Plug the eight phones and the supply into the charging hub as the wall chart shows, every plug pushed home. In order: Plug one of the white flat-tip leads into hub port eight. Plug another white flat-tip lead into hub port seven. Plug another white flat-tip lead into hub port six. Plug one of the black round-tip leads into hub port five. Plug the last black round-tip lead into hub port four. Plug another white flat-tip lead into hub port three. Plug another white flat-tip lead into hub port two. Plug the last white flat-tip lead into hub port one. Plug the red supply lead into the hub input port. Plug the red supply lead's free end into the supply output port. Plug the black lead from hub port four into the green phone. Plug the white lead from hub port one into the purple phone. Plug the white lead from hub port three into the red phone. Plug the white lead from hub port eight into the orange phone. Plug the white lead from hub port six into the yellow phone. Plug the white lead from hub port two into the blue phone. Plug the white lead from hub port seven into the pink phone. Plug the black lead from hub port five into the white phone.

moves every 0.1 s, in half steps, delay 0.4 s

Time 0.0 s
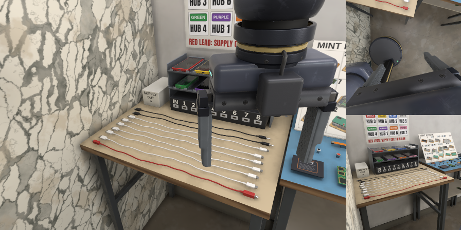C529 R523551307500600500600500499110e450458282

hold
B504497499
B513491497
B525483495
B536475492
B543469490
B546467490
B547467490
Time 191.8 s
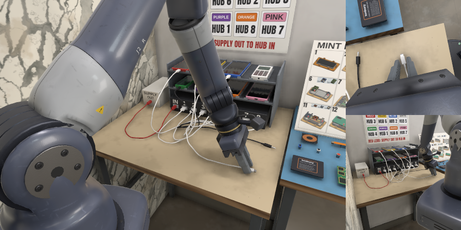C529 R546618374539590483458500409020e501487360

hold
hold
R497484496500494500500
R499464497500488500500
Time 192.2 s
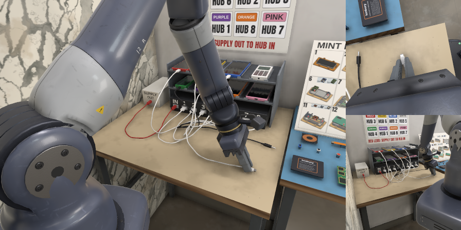C529 R546618375539591483459500409011e502487360

R502452501500478500500
R502452505500470500500
R503456515500466500500
R508464527500464500500
R511472535500462500500
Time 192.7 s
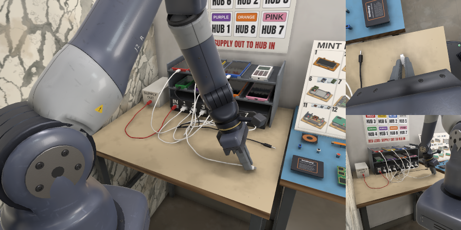C529 R546614374539591485463501407011e500484358

R513476540500462500500
R514480546500464500500
R516482551500464500500
R514482550500464500500
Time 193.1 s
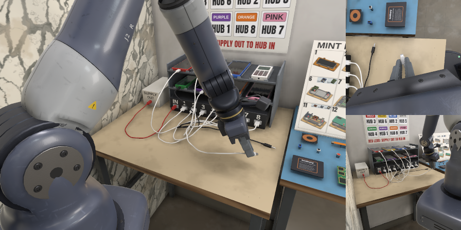C529 R547605378542591495487500401011e496478352

R516482551502462501500
R516482551502462501500
R514484550500462500500
R513484549500462500500
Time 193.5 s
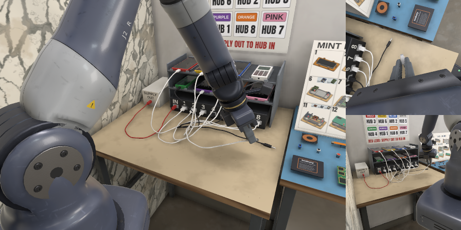C529 R551600389542591507518500402011e495476351

R514484550500462500500
R513484548500464500500
R513482549500462500500
R513482549502462501500
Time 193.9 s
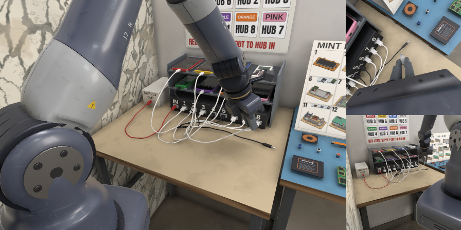C529 R554597399538591518541500409011e496477352

R515486549502462501500
R516490547500462500500
R515494544501466498500
R515498540501474498500
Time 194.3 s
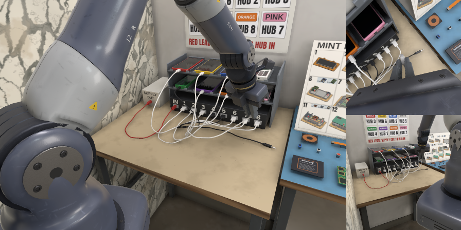C529 R557593412531591528568500426011e498480353

R515500532500482500500
R511500522500490500500
R506500510
R502498505
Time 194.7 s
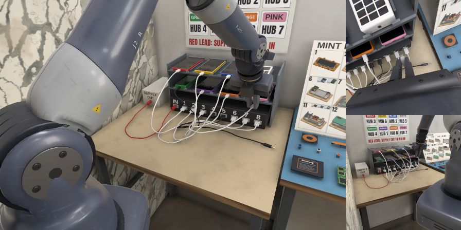C529 R560591422523591536584500446011e502484356

R501498503
hold
R500498500
hold
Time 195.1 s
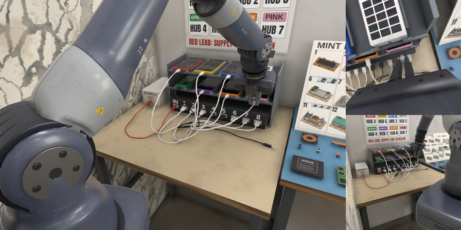C529 R563592426520591537587500452011e504487357

hold
hold
R502498505
R505498512
R505500512
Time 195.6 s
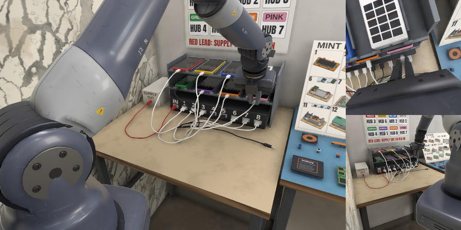C529 R563592427520591537587500451011e504487358

R504500509
R506498510
R508498511
R509498514
R510498516
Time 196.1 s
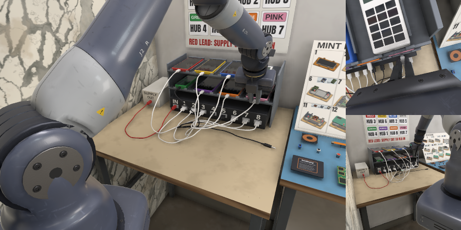C529 R564592429520591537587500451011e504489359

hold
hold
R501498503
R497498496
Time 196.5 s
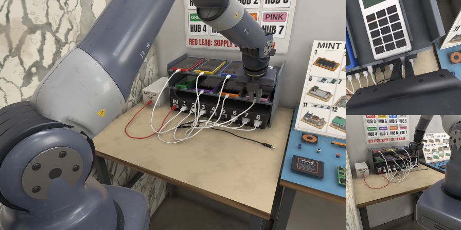C529 R565592431520591536587500451011e505491360

R497498494
hold
hold
hold
